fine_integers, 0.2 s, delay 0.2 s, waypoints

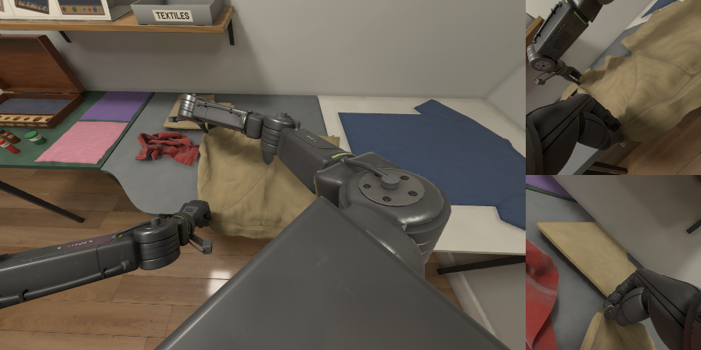R 706 -254 43, 6 -2 -100, 77 -63 6, 0, tips 10 31 104, 18 40 105, 1 42 105, -10 39 103, -23 39 92. L 361 -51 37, 5 -5 -100, -68 73 -7, 0, tips 12 -31 105, 19 -44 106, 3 -43 107, -11 -38 102, -23 -40 92. Base. Head -41 54. Camera 109 -49 535, 43 -38 -81, -66 -75 0
70561,-25415,4329,27973,13312,667,0,996,3125,10436,1810,4037,10487,126,4234,10486,-1039,3878,10262,-2341,3937,9187,36122,-5088,3749,-11436,28964,-1013,0,1238,-3125,10479,1874,-4378,10604,315,-4301,10688,-1081,-3809,10174,-2276,-4020,9201,0,0,0,-7198,9497

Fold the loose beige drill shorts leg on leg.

70127,-26906,9755,27505,13376,1346,0,1777,6635,8428,1518,2239,9485,398,3374,9953,-1004,3883,10245,-2320,4008,9183,35594,-5679,6512,-10737,29206,-1134,0,1716,-6714,8470,1479,-2089,9439,409,-2928,9910,-1070,-3967,10250,-2267,-4070,9164,-3,6,2,-7176,9498
